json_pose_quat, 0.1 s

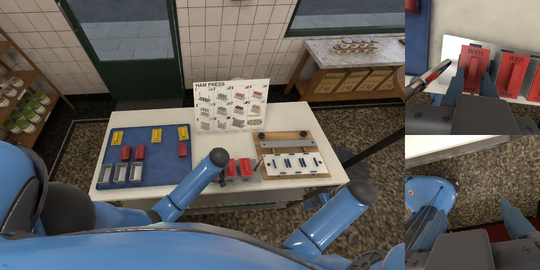R 334 -438 979, 2 1 -100, 23 -97 0, 94. L 429 18 965, 25 6 -97, 24 -97 0, 30. Base. Camera 99 13 1744, 54 10 -84, 19 -98 0
{"right": {"position": [0.334, -0.438, 0.979], "rotation": [0.002, -0.993, -0.118, -0.010], "gripper": 0.094}, "left": {"position": [0.429, 0.018, 0.965], "rotation": [0.015, -0.985, -0.118, -0.128], "gripper": 0.030}, "base": [0.000, 0.000, 0.000]}

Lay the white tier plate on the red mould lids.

{"right": {"position": [0.373, -0.425, 0.970], "rotation": [0.006, -0.992, -0.118, -0.036]}, "left": {"position": [0.412, 0.016, 0.997], "rotation": [0.002, -0.986, -0.122, -0.112]}}
